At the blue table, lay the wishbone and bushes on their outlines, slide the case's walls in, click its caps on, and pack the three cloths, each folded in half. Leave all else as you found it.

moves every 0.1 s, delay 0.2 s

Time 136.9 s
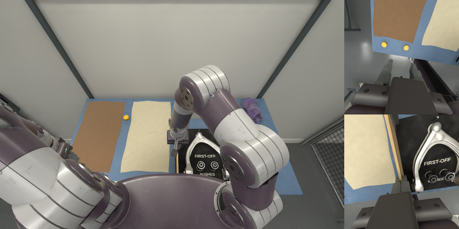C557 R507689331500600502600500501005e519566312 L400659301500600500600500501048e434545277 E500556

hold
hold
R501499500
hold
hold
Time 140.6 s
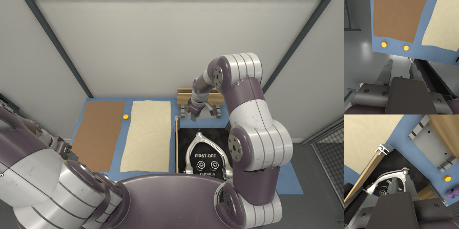C557 R531675367499600500557500582022e539565323 L400657301500600500600500501048e435544276 E500556

R516500522501483500500
R516500522500483500500
R516500522500483500500
R516500521501483500500
R515500519501484500500
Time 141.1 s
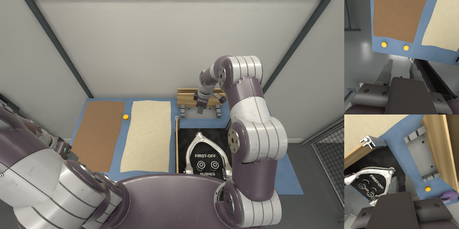C557 R539676379500600500528500596022e544571329 L400657301500600500600500501048e435544276 E500556

R513500517501486500500
R509499512501490500500
R505499506500494500500
R503499502
hold
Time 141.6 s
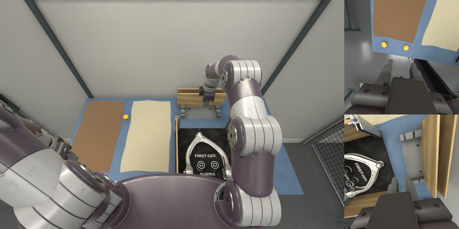C557 R546676388500600500501500600022e548577333 L400657301500600500600500501048e435544276 E500556

hold
R500500499
B501500500
B509500500
B523501500
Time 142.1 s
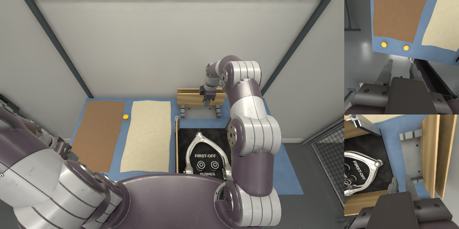C557 R547676389500600500499500600022e548578334 L400657301500600500600500501048e435544276 E500556

B537502500
B545502500
B547502500
R501500501500500500500 B540502501
B527501501
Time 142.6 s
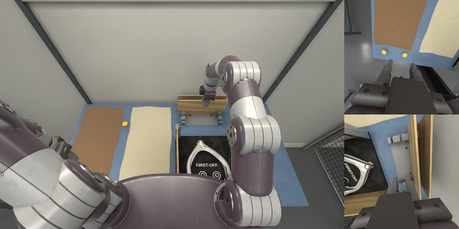C557 R547676390500600500499500600022e548578332 L400657302500600500600500501048e435544274 E500556

hold
hold
hold
hold
hold
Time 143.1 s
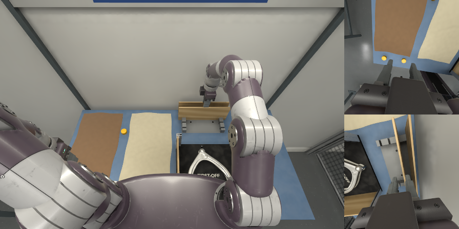C557 R547676388500600501499499600022e548576333 L400657300500600500600500501048e435544276 E500556

hold
hold
hold
R501498497
R501502499
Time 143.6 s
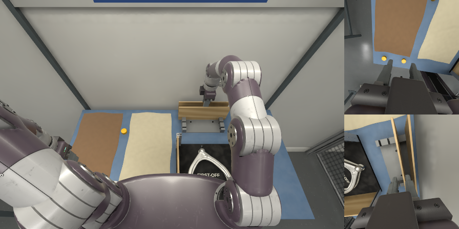C557 R547676389500600500499500600022e548578333 L400657301500600500600500501048e435544275 E500556

R501506501
R501511501
R502513501
R502511500
R502507499
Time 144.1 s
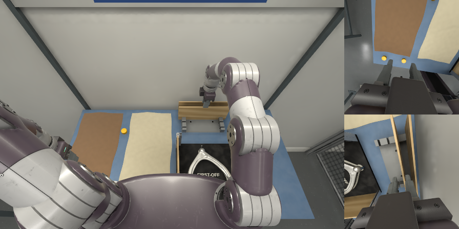C557 R547680390500600500499500600022e548580334 L400657301500600500600500501048e435544276 E500556

R501503499
hold
hold
hold
R500502500
R501504500
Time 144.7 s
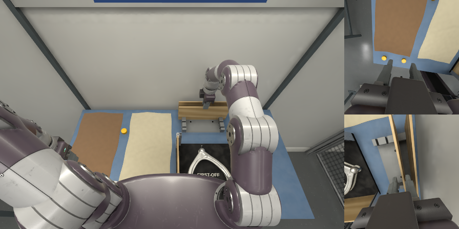C557 R547683390500600500499500600022e549583335 L400657301500600500600500501048e435544276 E500556

R501508500
R501510500
R500512500
R500511500
R500509499
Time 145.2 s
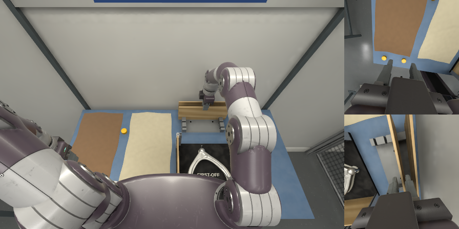C557 R548687391500600500499500600022e548585336 L400657301500600500600500501048e435544276 E500556

R500506499
hold
hold
R501499499
hold
R501499499500500500478
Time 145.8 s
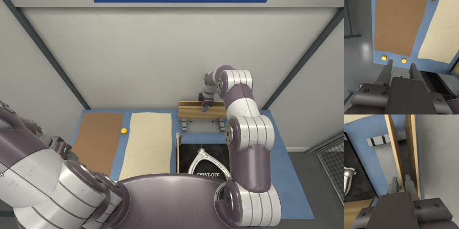C557 R547690391500600500499500600022e548589337 L400657301500600500600500501048e435544276 E500556

hold
hold
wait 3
R500498499
R500495499
R500490499
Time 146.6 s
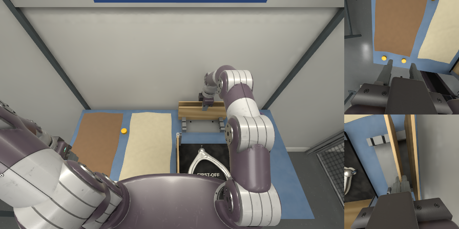C557 R547690391500600500499500600005e548589337 L400657301500600500600500501048e435544276 E500556

R501486499
R501484499
R500482499
R500480498
R500479497
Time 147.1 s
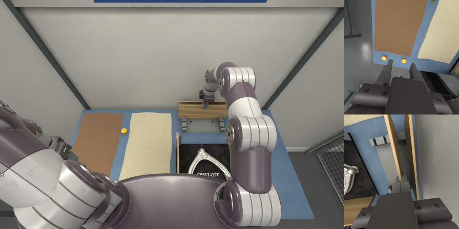C557 R547685391500600500499500600005e548585336 L400657301500600500600500501048e435544276 E500556

R501477495
R501474492
R501471488
R500469486
R500467486
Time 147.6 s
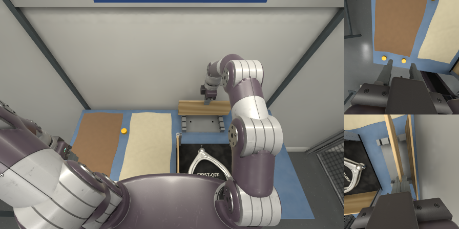C557 R548673388500600501499499600005e548576333 L400657301500600500600500501048e435544276 E500556

R500468485499499501500
R501469482
R501470478
R501473473
R501476469
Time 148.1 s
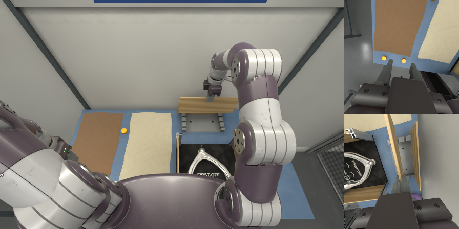C557 R548657380499600500498500600005e549562324 L400657301500600500600500501048e435544276 E500556

R501481467
R500487465
R500493465
R501496464
R501499466
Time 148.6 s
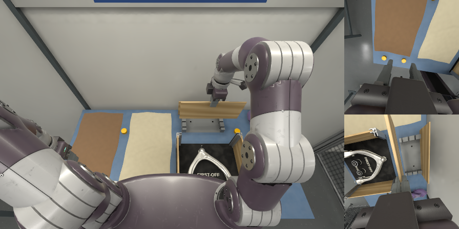C557 R548647364499600500498500600005e549549310 L400657301500600500600500501048e435544276 E500556

R501501468
R500504474
R500505480
R501506487
R501506493
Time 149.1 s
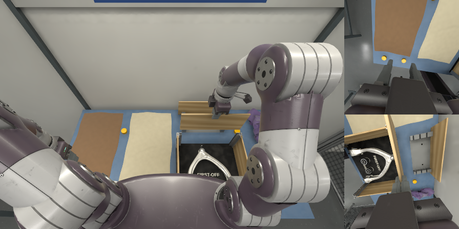C557 R548649349499600500498500600005e549543300 L400657302500600500600500501048e435544277 E500556

R501505497
R500503498
hold
hold
hold
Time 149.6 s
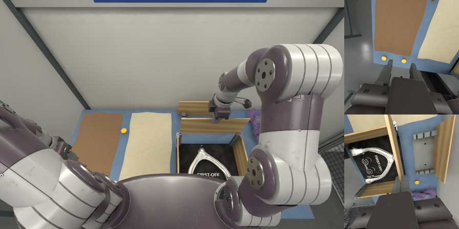C557 R548652346499600500498500600005e549543299 L400657301500600500600500501048e435544276 E500556

R501500500500501499500
R501502500
R500503500501500499500
R500503500
hold
hold
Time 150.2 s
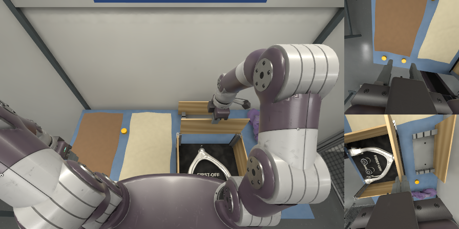C557 R548653346501600500499500600005e549544300 L400657301500600500600500501048e435544276 E500556

hold
R501499499
R501500500
R501501500500501501500
R501502499
R500503499
R500504499
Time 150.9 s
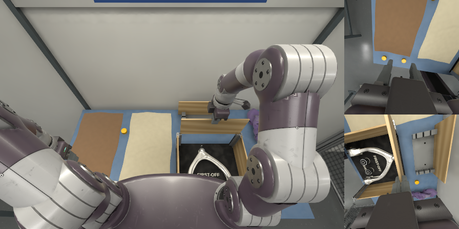C557 R548654347500600500500500600005e549544301 L400657301500600500600500501048e435544276 E500556

R500505499
R501498499500500501500
hold
hold
hold
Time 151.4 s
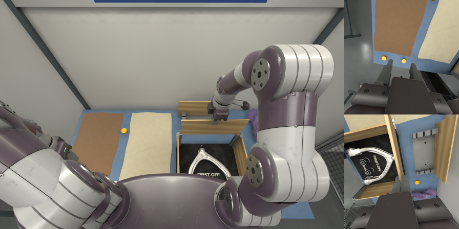C557 R548654347501600500499500600005e549545301 L400657301500600500600500501048e435544276 E500556

hold
hold
R499499499
R499498499500500501500
hold
R500497499
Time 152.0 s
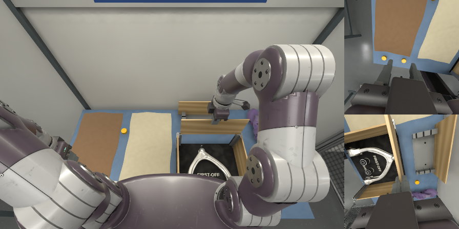C557 R548654347500600500500500600005e549545301 L400657301500600500600500501048e435544276 E500556

hold
R500498499501500501500
hold
R501498499500500500500
hold
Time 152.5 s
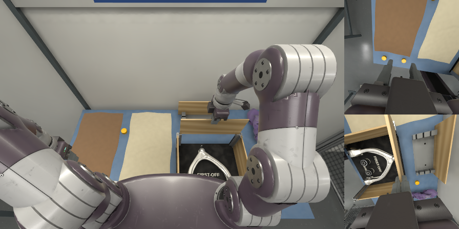C557 R548654347499600501500499600005e549545301 L400657301500600500600500501048e435544276 E500556

R500499499
hold
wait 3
R501500499
R500501499
R500502498
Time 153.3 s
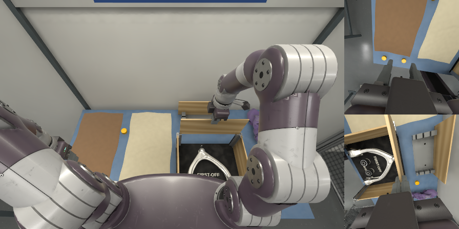C557 R548654347499600500499500600005e549544301 L400657301500600500600500501048e435544276 E500556

R500503498
R501503499
R501503499
R501503499
R500503499
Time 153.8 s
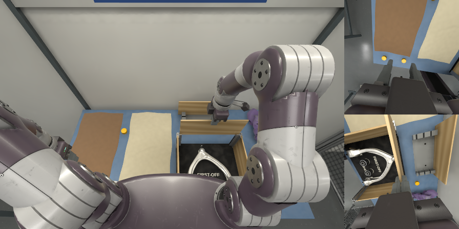C557 R548655346499600501499499600005e549545301 L400657301500600500600500501048e435544276 E500556

R500503499
R500503499
R501502499
R501502499
hold
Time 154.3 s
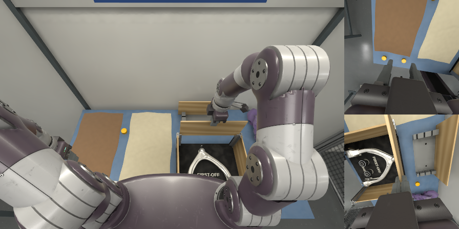C557 R548658346499600501499499600005e549546303 L400657301500600500600500501048e435544276 E500556

R500500499
hold
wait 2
R501500499
R501501499
R500503499
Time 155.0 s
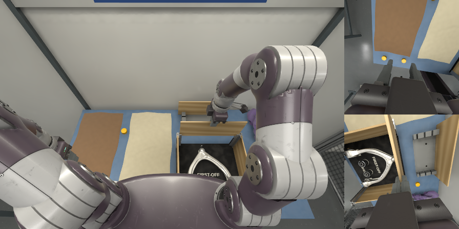C557 R548659346499600501499499600005e549547303 L400657301500600500600500501048e435544276 E500556

R500504499
R500505498
R501505498
R501505499
R500504499
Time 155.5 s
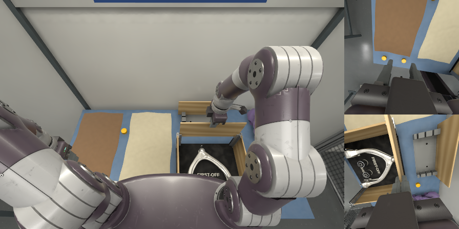C557 R548661346499600501499499600005e549548305 L400657301500600500600500501048e435544276 E500556

R500504499
R500505499
R501505499
R501505499
R500504499
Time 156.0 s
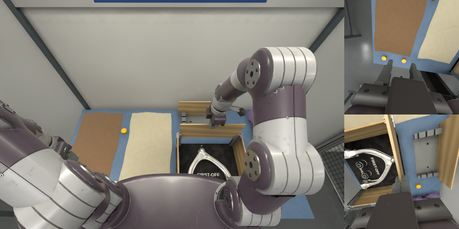C557 R548664347499600501499499600005e549550307 L400657301500600500600500501048e435544276 E500556

R500504498
R500505498
R501505499
R501505499
R500504499
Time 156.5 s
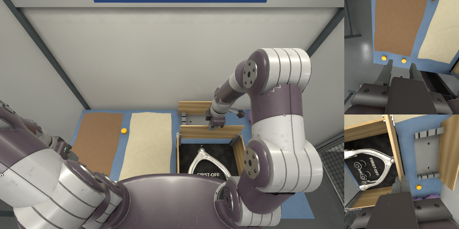C557 R548668346499600501499499600005e549551309 L400657301500600500600500501048e435544276 E500556

R500504499
R500504499
R500505499
R500505499
R501505499
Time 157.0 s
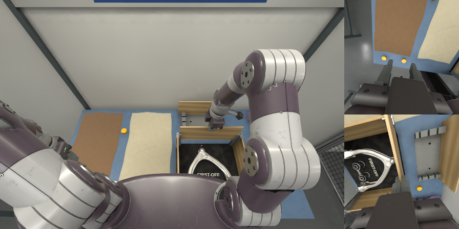C557 R548671347499600501499499600005e549553311 L400657301500600500600500501048e435544276 E500556

R501505499
R500504498
R500504498
R500505499
R500505499
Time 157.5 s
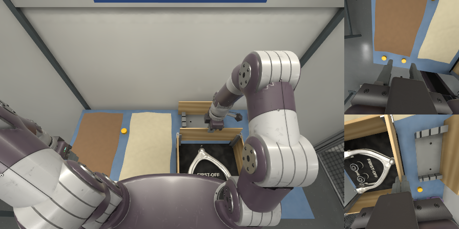C557 R548674346499600501499499600005e549555312 L400657301500600500600500501048e435544276 E500556

R500504499
R500504499
R500504499
R500505499
R500505499
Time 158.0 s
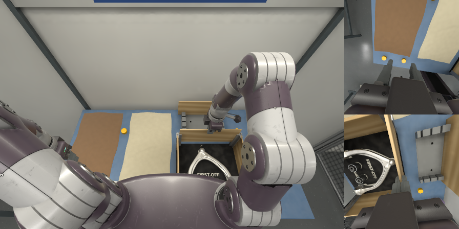C557 R547677347499600501499499600005e549558314 L400657301500600500600500501048e435544276 E500556

R500505498
R500504498
R500504499
R500505499
R500505499
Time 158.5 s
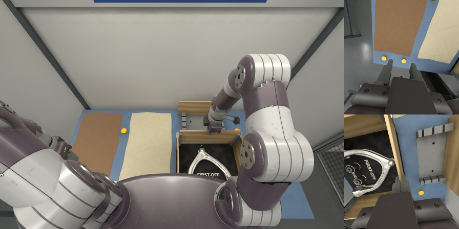C557 R547680346499600501499499600005e549560316 L400657301500600500600500501048e435544276 E500556

R500505499
R500504499
R500504499
R500505499
R500505498
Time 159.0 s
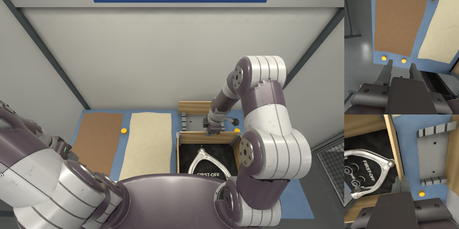C557 R547683347499600501499499600005e549562318 L400657301500600500600500501048e435544276 E500556

R500504498
R500504499
R500505499
R500505499
R500505499
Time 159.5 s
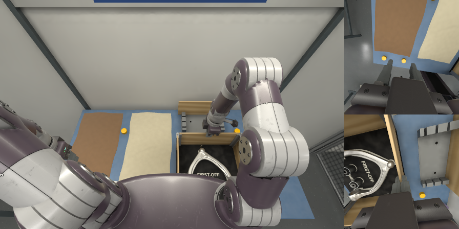C557 R547686347499600501499499600005e549564320 L400657301500600500600500501048e435544276 E500556

R500504499
R500503499
R500502498
R500503498
hold
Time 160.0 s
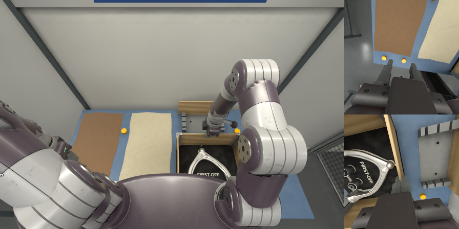C557 R547688347499600501499499600005e549567321 L400657302500600500600500501048e435544277 E500556

R500499500
R500499499
hold
hold
hold
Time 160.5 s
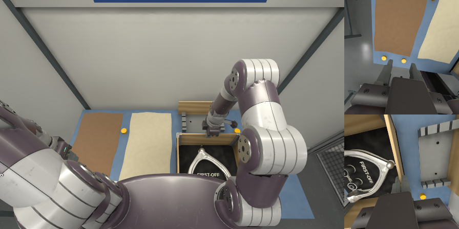C557 R547688347499600500499500600005e549566321 L400657301500600500600500501048e435544276 E500556

hold
R500500499500500500517
hold
hold
R500499499
hold
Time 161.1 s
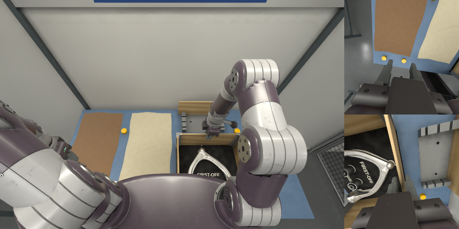C557 R547689347499600501499499600022e549567321 L400657301500600500600500501048e435544276 E500556

hold
R501496499
R501491499
R501484499
R500479500
R500477505
R501478512499500499500
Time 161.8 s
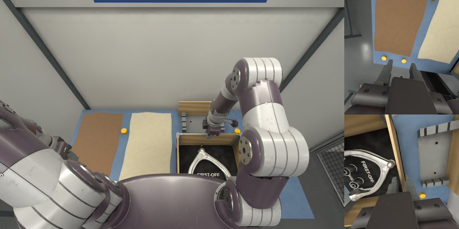C557 R547685347499600501499499600022e549564319 L400657301500600500600500501048e435544276 E500556

R501483522
R501490530
R501497537
R501501543
R501502545
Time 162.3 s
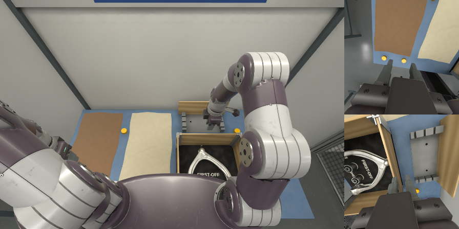C557 R547675355500600500499500600022e548560318 L400657302500600500600500501048e435544277 E500556

R501502545
R501503542
R501504540
R501505536
R501506532
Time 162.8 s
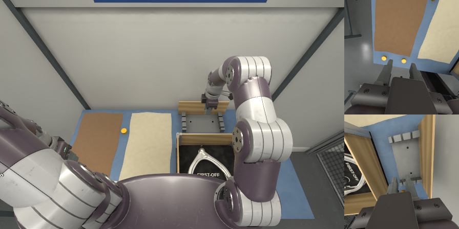C557 R548676378500600499499501600022e549571329 L400657301500600500600500501048e435544276 E500556

R500506528
R500507524
R500508519
R500508514
R500506509
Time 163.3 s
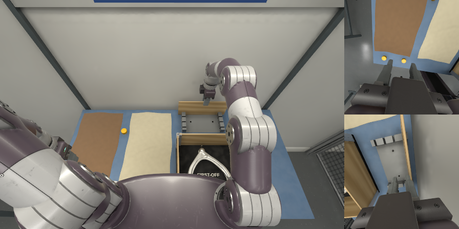C557 R547679395500600499499501600022e548585337 L400657301500600500600500501048e435544276 E500556

R501504505
R501503503
hold
R500501499
R500500499
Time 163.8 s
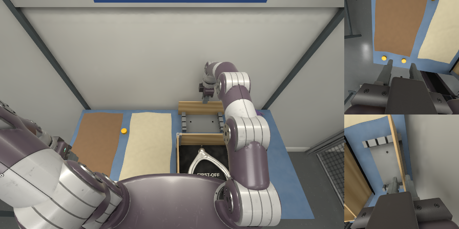C557 R548683400500600500499500600022e549592339 L400657301500600500600500501048e435544276 E500556

hold
hold
R501501499500499500500
R501504499
R500507499
R500509499
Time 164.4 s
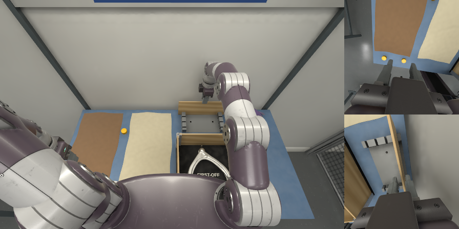C557 R547683400500600500499500600022e548593340 L400657301500600500600500501048e435544276 E500556

R500511499
R501511499
R501508499
R501506499
hold
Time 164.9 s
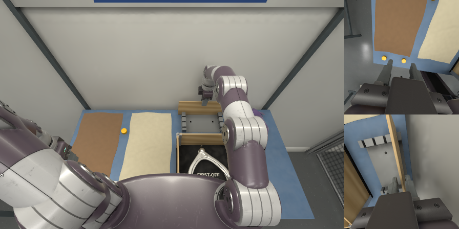C557 R547689400500600500499500600022e548597340 L400657301500600500600500501048e435544276 E500556

R500500499
hold
hold
R501499499501500501478
hold
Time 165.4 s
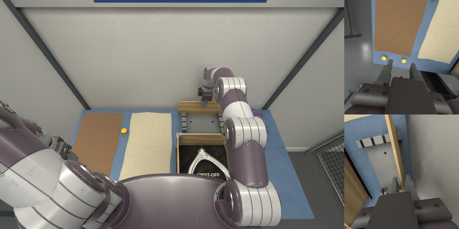C557 R547691400500600500499500600022e548599340 L400657301500600500600500501048e435544276 E500556

R500499499500500500500
hold
hold
hold
R501497498
R501495499
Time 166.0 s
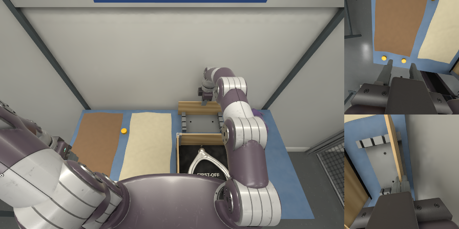C557 R547691400499600500499500600005e549598340 L400657301500600500600500501048e435544276 E500556

R501491499
R500488498
R500484498
R500481498
R500480497
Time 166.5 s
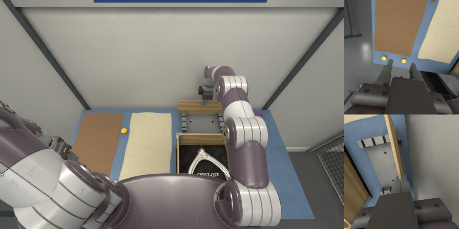C557 R547688400500600500499500600005e549596340 L400657301500600500600500501048e435544276 E500556

R501478495
R501475493
R500472491
R500470488
R500469485
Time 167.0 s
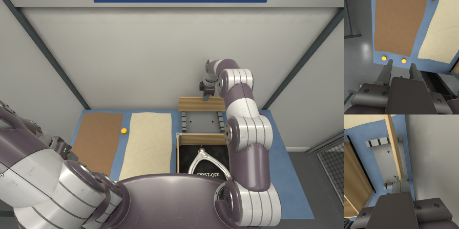C557 R548677399500600500499500600005e549587338 L400657301500600500600500501048e435544276 E500556

R501468482
R501467481
R501466479
R501467477
R504470475
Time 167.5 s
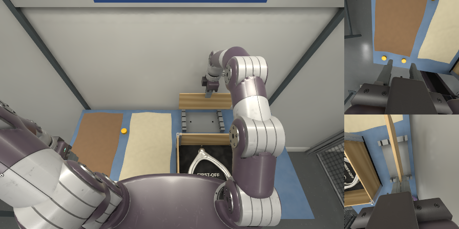C557 R548661391500600501499499600005e549571330 L400657301500600500600500501048e435544276 E500556

R508474472
R514481470
R519486468
R525492466
R529497465e512481480 Le500501500
